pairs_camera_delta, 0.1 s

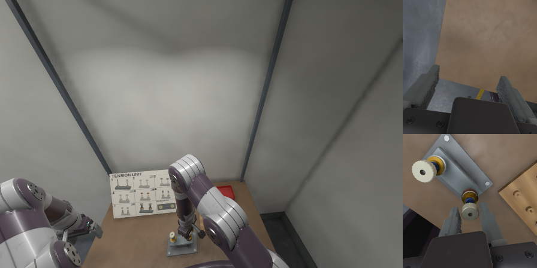R -66 515 698, 1 83 55, 46 -49 74, 33. L -515 466 605, 0 83 56, 97 -13 19, 94. Base. Camera 963, 0 -83 -56

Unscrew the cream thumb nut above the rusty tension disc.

R: position x=+1 y=+0 z=-1 rotation rx=+0.4 ry=+22.9 rz=+15.3 | L: position x=+0 y=+0 z=+0 | base forward=+0 left=+0 turn_left=+0.0
